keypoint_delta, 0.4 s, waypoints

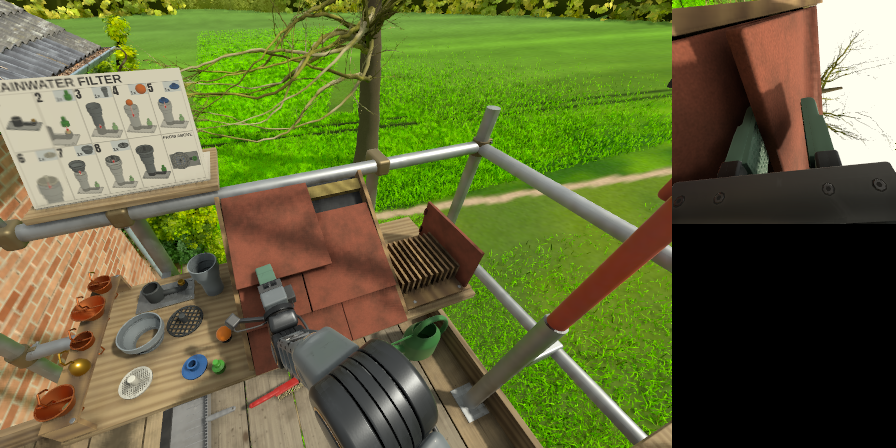R -178 545 416, -43 -14 89, 5 -99 -13, 31. Base. Head 52 42. Camera 736, 0 67 75, 100 0 0

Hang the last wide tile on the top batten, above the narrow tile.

R537503473500515497503523509 B500500500
